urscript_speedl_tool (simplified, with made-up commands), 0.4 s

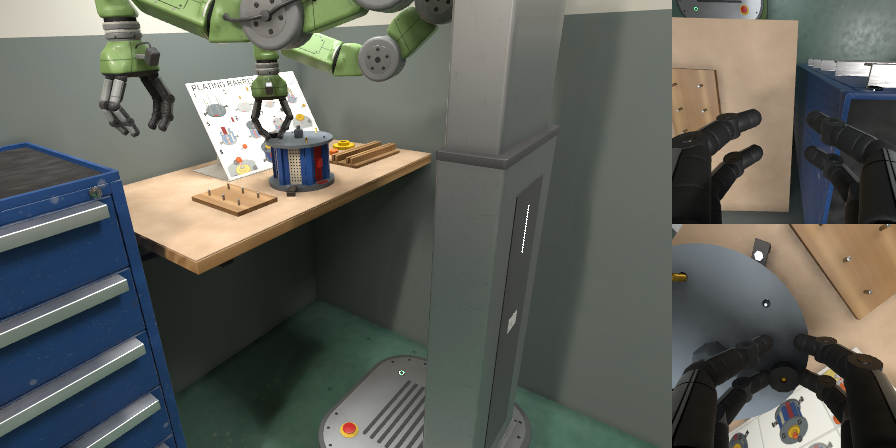R -177 237 1176, 0 100 -1, -99 0 -17, 17, tips 18 -17 146, 18 16 147, -18 19 146, -18 -20 146. L -371 145 834, 0 100 1, -63 1 -77, 39, tips 18 27 146, 18 -28 146, -18 -28 147, -18 28 147. Base. Camera 1179, -2 40 92, 100 4 0

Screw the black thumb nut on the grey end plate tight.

right: speedl(in_tool([-0.002, 0.003, -0.001, 0.01, 0.00, 0.32]), a=5)
right: rq_move(221)
right: set_thumb([0.000, 0.000, 0.000])
right: set_index([0.000, 0.000, 0.000])
right: set_middle([0.000, 0.000, 0.000])
right: set_ring([0.000, 0.000, 0.000])
left: speedl(in_tool([-0.001, -0.001, 0.000, 0.00, 0.00, 0.00]), a=5)
left: rq_move(176)
left: set_thumb([0.000, 0.000, 0.000])
left: set_index([0.000, 0.000, 0.000])
left: set_middle([0.000, 0.000, 0.000])
left: set_ring([0.000, 0.000, 0.000])
set_base([0.000, 0.000, 0.000])
